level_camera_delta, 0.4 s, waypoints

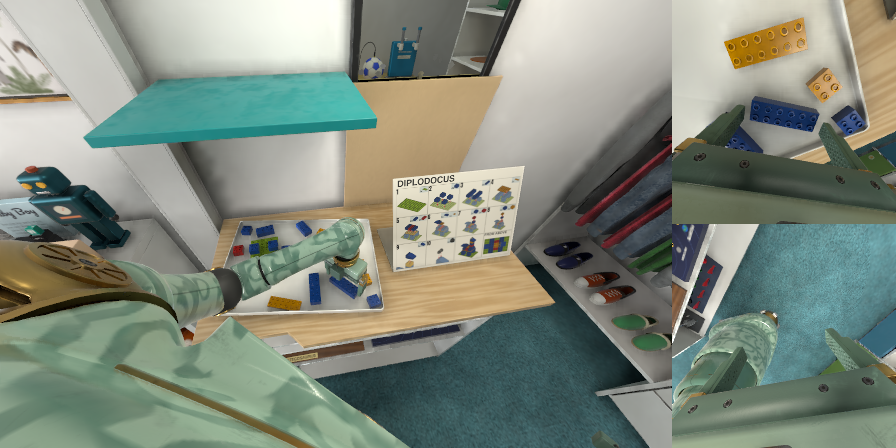R 387 651 -74, 0 100 0, 86 0 -51, 110. L 25 603 331, 1 100 0, 78 0 -62, 104. Base. Head 31 47. Camera 646, 0 73 68, 100 0 0

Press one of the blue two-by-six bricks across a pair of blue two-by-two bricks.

R500500500 L501513500 B500500500 E499500
